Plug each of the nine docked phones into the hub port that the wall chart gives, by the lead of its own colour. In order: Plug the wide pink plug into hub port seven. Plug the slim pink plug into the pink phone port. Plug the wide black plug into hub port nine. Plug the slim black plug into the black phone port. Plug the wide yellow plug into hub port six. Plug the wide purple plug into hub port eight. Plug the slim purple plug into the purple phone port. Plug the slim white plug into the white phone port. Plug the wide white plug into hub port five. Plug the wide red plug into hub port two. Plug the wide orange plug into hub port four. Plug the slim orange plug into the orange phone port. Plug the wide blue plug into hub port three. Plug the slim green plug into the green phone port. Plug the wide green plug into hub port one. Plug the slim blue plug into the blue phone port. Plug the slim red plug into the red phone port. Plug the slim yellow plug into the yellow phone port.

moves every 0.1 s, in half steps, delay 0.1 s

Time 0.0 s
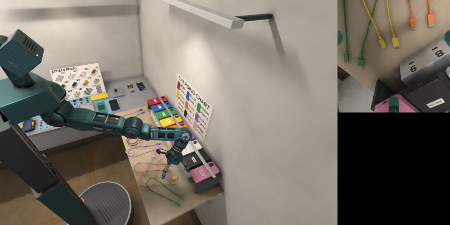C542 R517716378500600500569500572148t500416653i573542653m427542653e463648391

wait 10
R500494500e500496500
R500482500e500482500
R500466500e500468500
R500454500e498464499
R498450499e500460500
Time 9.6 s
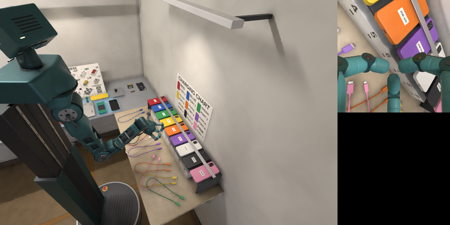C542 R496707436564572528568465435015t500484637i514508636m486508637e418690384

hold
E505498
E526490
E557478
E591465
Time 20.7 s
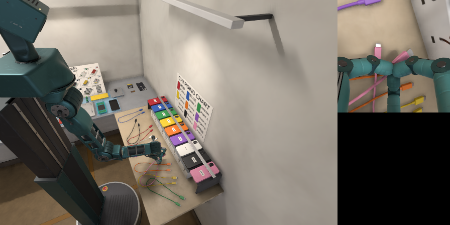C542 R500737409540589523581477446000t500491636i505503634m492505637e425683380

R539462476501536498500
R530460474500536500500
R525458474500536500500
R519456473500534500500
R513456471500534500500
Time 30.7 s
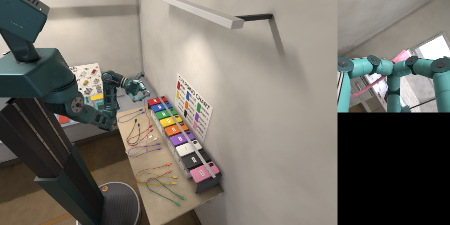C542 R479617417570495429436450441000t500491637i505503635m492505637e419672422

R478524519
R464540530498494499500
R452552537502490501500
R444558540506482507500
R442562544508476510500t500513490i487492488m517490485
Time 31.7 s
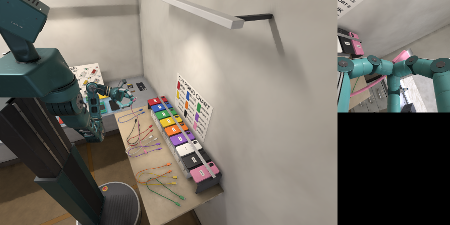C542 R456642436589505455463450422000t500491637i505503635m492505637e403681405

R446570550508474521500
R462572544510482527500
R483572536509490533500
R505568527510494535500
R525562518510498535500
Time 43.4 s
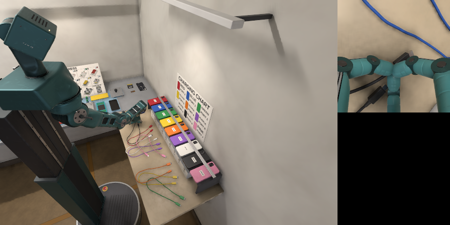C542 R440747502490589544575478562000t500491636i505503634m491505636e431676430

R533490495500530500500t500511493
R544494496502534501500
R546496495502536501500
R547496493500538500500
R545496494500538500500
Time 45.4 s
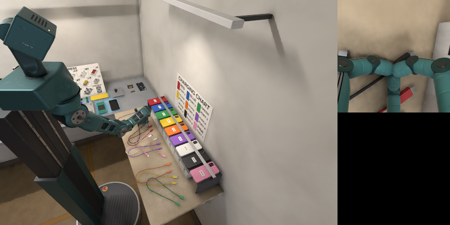C542 R463749499521589541597477500000t500491636i506503634m492505637e433682420

Rt500503496i497498496m506497494
Rt500496499i505503500m497501498
Rt500493500i508505502m494503500
Rt500493501m494504501
R500500500
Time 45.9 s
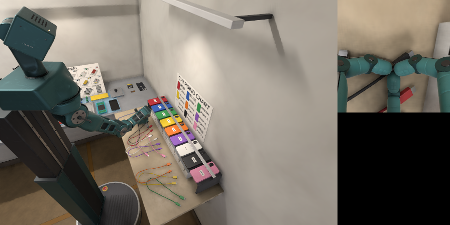C542 R463749499521589541597477500009t500486636i511506635m489506635e433682420

Rt500499500
hold
R499496497
R497486492
R499472482500502500500
R504460467500506500500
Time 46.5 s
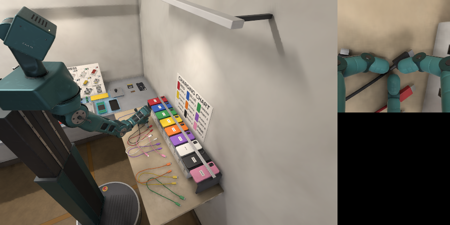C542 R463748498521589541597477501016t500484636i514508636m486508636e432683420

R516460446500512500500m501500500
R530472426500516500500
R538484412500520500500
R543494407500520500500
R543498405500520500500
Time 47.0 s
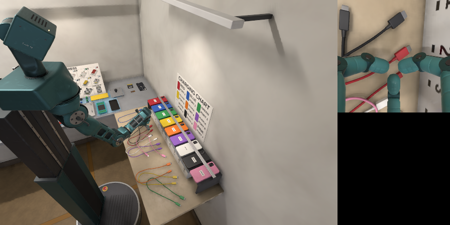C542 R468740482525589538597477489015t500484636i514508636m486508636e429690407

R543500405500520500500
R543500405498520499500
R543500405498520499500
R543500407500520500500
R542498409500520500500
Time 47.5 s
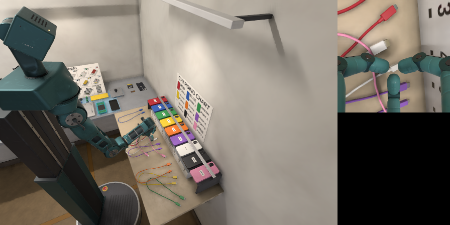C542 R481739453532589533593478470015t500484636i514508636m486508636e425695391

R542498409498520499500
R541498406498520499500
R542498405498522499500
R542498405498522499500
R542498405499520497500
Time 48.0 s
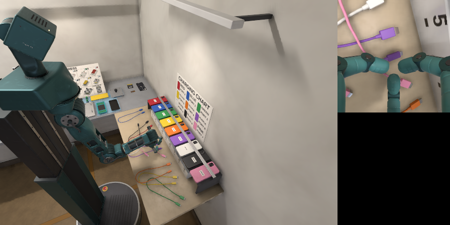C542 R491739430537589527586478454015t500484636i514508636m486508636e424696385

R541502406502520496500
R537508414502520496500
R534512425498518499500
R528514443497514503500
R518514462497510503500
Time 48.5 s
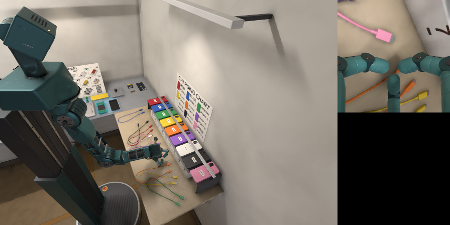C542 R502740406543588521576477439015t500484636i514508636m486508636e425696379

R510508478
R504502491499502502500
hold
hold
R506516505
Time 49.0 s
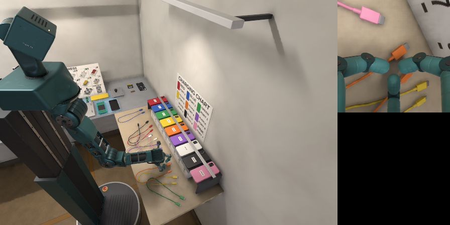C542 R504742400542589518574478436015t500484636i514508636m486508636e428695378

R515528507498502499500
R516528508
R513522506
R507518503
R504514502
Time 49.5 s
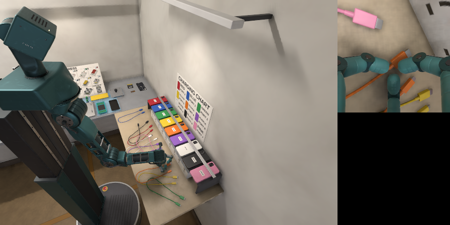C542 R507747401542589517573477436015t500484636i514508636m486508636e430695379

hold
R500502500
hold
hold
hold
R498502499
hold
R500500500
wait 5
R501500498500502500500t500502500i498499500m501499500
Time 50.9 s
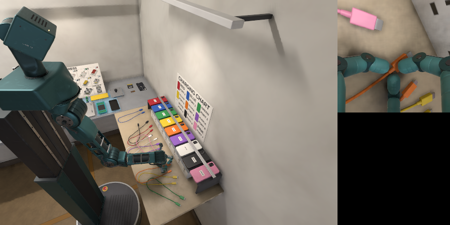C542 R508749401542589517573477436015t500484636i514508636m487508636e430694379

R503502497t500505500i496498500m504498500
hold
R501502498t500501500i498499499m502499499
Rt500505496i492495494m508495494
R500502500t500510493i487492489m513492489
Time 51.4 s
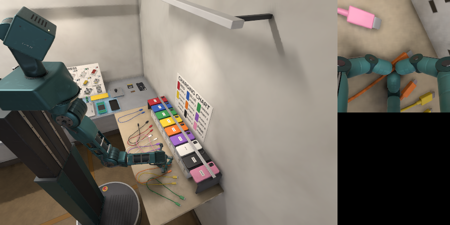C542 R508750401543589516573477435007t500488636i510506636m490506636e430694379

Rt500509494i489494492m511494492
Ri493496495
Rt500507496i493496496m510494493
Rt500506496i494497496
Rt500507495i493496495m511494492
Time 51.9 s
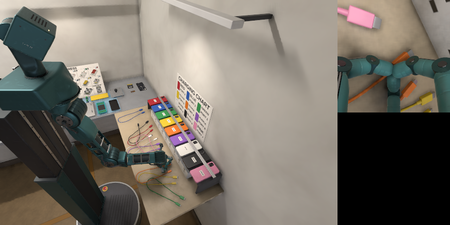C542 R508750401543589516573477435001t500490635i506503633m491505635e430694379

R500496500500504500500t500512491i487493489m516491486
R500490500502510501500t500514490i485491487m518489484
R497482501502516501500
R496472498500520500500t500514489m519489483
R493456497498526499500t500515489i484491486
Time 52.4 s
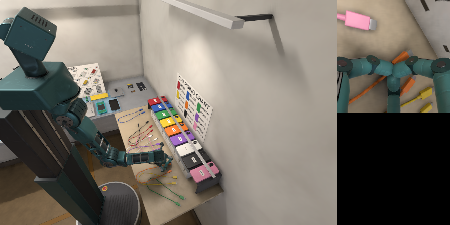C542 R508747401543589513567478429001t500490636i505503634m491505636e429695379

R492438494501532498500
R490428493501536498500
R490426493500536500500t500515488i484491485m520488481
R491436496500536500500
R493448497500536500500
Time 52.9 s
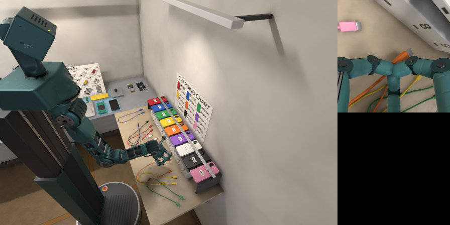C542 R505729399546589499542477412000t500491636i505503634m491505637e424696380

R493454497501538498500
R494454495501538498500
R493456497499536497500
R495456497497536497500
R495456497498536495500
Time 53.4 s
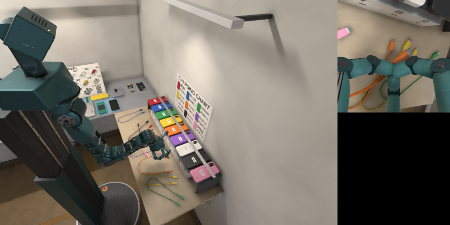C542 R503717397544588483509477403000t500491636i505503634m492505637e424696381

R494456495495536491500
R494456495492534488500
R493454497490532484500
R490454498486530483500
R490454498482526481500
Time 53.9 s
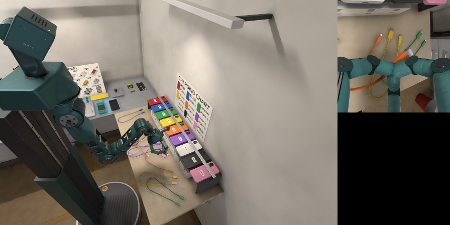C542 R501704396545582463475472407000t500491636i505503635m492505637e424696384

R491452496481524480500
R491452496479522479500
R490450493476518480500
R488446492472516479500
R487442494472514479500
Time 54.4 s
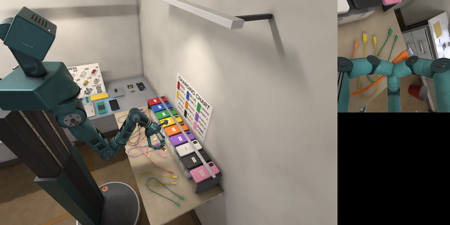C542 R499690394548563439451462421000t500491636i505503635m492505637e424695390

R485440493472514480500
R484436491471516482500
R484432491471516482500
R485430489471518482500
R485426489470518484500
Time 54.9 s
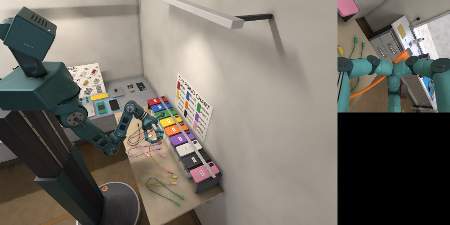C542 R495672391548535419434454441000t500491636i505503635m492505637e425694396

R484418492470514484500
R484410497470510484500
R485402504471506487500
R486398511475502488500
R488398517478500490500
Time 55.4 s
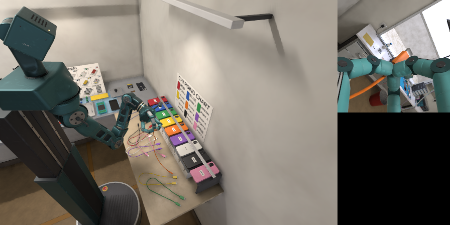C542 R490647390542506410423450460000t500491636i505503635m492505637e428690405

R487400523480500491500
R487404529485500493500
R485408533491500496500
R484414539
R483422547498494499500
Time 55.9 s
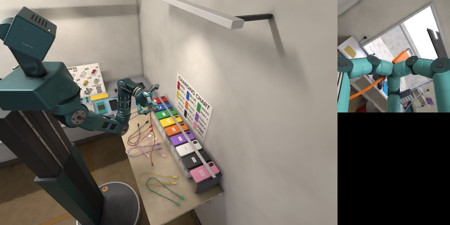C542 R487621397543492410420450466000t500491636i505503635m492505637e435680422

R480436553498482499500
R476450557498472499500
R474466561500466500500
R473478564500464500500
R472486571500464500500
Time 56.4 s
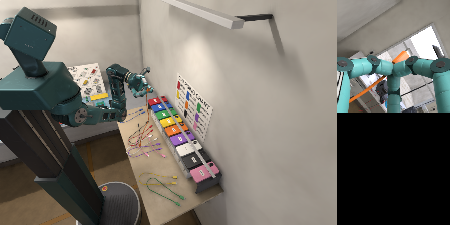C542 R481607413562492422429450450000t500491636i505503635m492505637e431668439

R473490578500462500500
R473494582501462498500
R472498584501464498500
R472500586500464500500
R469502587500464500500
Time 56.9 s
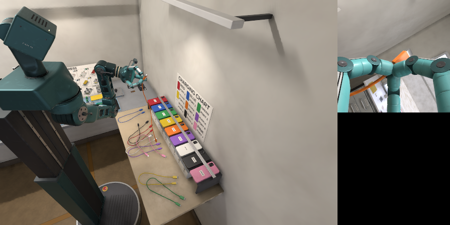C542 R474605438586492450453451427000t500491636i505503635m492505637e414666445

R469502587500464500500
R471502588499466502500
R472504590500476504500
R473506593501486507500
R472506595503494512500
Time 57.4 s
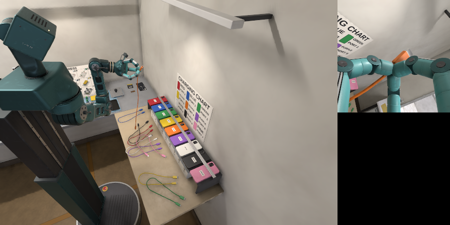C542 R467606461596494472473450418000t500491636i505503635m492505637e407665446

R471506597505496518500
R472506595506492520500
R475508592506486520500
R475506592504476520500
R475506592501468516500
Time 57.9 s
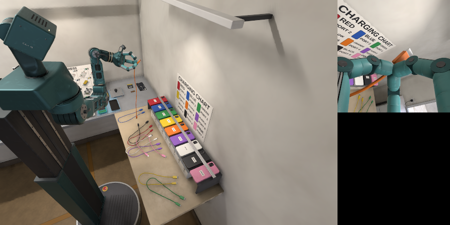C542 R459608490598513483491451413000t500491636i505503635m492505637e402651455

R474508589502464510500
R473510589502466505500
R473510587501474503500
R477512584500484500500
R479516579500492500500
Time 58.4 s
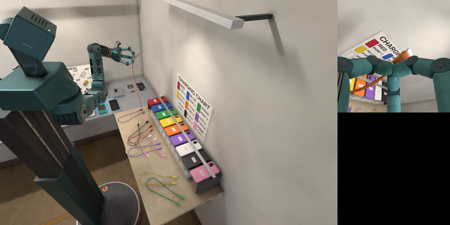C542 R452611513598518506514451414000t500491636i505503635m492505637e401647457

R481518575
R484520568501498498500
R486520560
R489518552501498498500
R490514546501498498500
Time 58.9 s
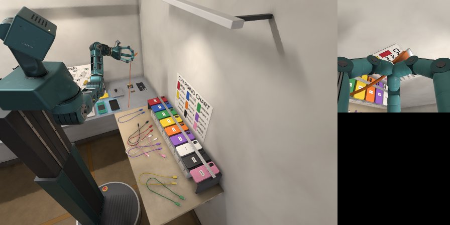C542 R448616531598517507515451414000t500491636i505503635m492505637e398639459

R492512541
R492508536
R494504522
R498500508
R500498500500498500500
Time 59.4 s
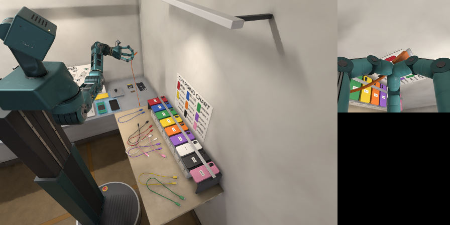C542 R446619540598516508515451414000t500491636i505503635m492505637e397631462

hold
hold
hold
R494510493499500506500
R490524484499498513500
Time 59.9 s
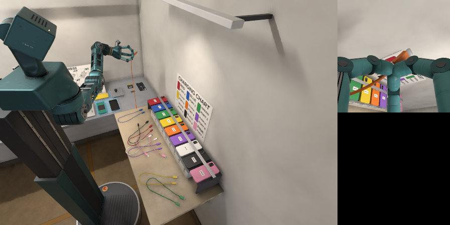C542 R446619540598517508516451414000t500491636i505503635m492505637e397631462

R482542472500494515500
R476556461499490517500
R471564454498482514500
R472566452498474508500
R472570452498468504500
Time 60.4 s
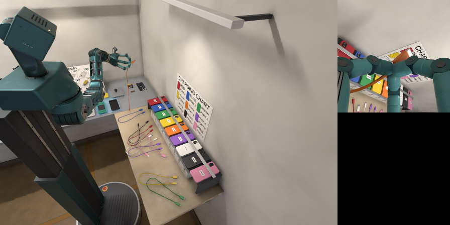C542 R439633531593530519532453418000t500491637i505503635m492505637e397647456

R473572453498468499500
R472576450500476500500
R472582450498484504500
R481590460495492511500
R493596477490498517500
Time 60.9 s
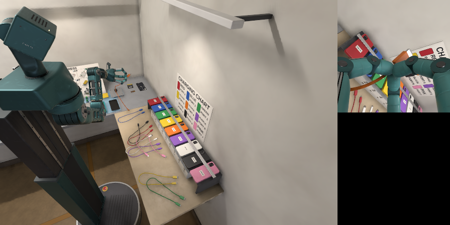C542 R431654519585533540552453428000t500491637i505503635m492505637e397673439

R511598496487502525500
R525594513486502531500
R538590526485500533500
R548586535485500533500
R550582540485500533500
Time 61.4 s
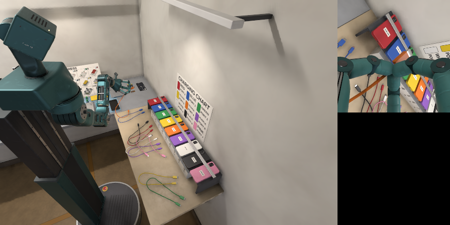C542 R436680521574558534562459433000t500491637i505503635m492505637e404677434

R547582541485500533500
R546584539487498534500
R544586533487498534500
R542588519486498531500
R536592503487498527500
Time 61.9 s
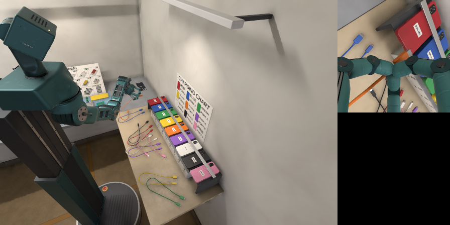C542 R448704530553581524573471438000t500491637i505503635m492505637e417669442

R526594486493496521500
R520592472496492514500t500516487i483490484
R513590462499486506500
R511588457499484502500
R509584460501484498500
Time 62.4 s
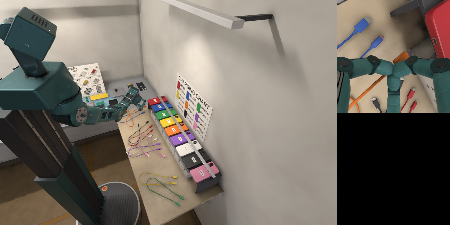C542 R454730524540589522580478445000t500491637i505503635m492505637e425669440

R506578468503486499500
R503562479503492499500
R502546492501498498500
R499534497501500498500
R497522501501500498500
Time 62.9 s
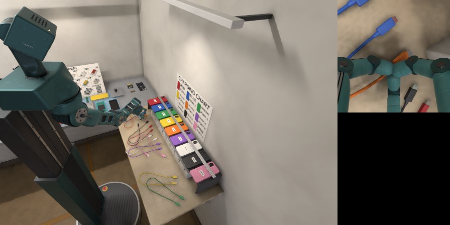C542 R455748518539588526584477451000t500491637i505503635m492505637e426674435

R499510502
hold
hold
Rt500515487
Rt500511491i488493490m515492487
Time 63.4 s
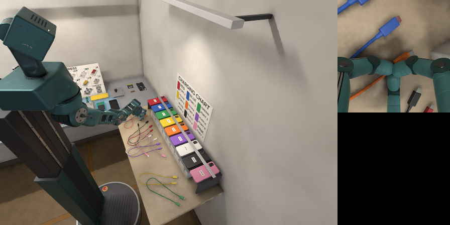C542 R455749518540588526584477451000t500491637i505503635m492505637e426673435

Rt500501496i499500497m504498495
Rt500494499i507504501m495503499
Rt500493500i508505502m494504500
Rt500493501m493504501
Rt500497501
R499500497
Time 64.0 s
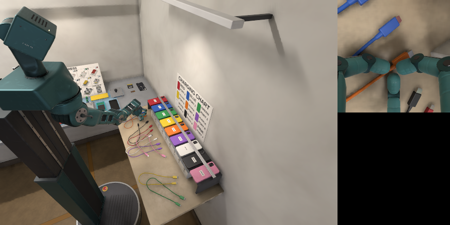C542 R455749518540588526584477451013t500484636i512507636m487507636e426673436

R499498497t500501500m499501501
R495490496
R493478492501502498500m500500501
R497466477500506500500m501499500
R509458456500510500500
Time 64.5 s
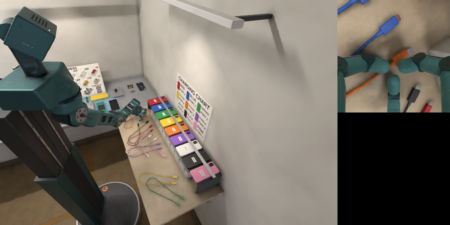C542 R454747517540588526584476451016t500484636i513508636m485509637e425676433

R527468431500514500500
R538482412500516500500
R546492404500518500500
R547498403500518500500
R544502404497518501500
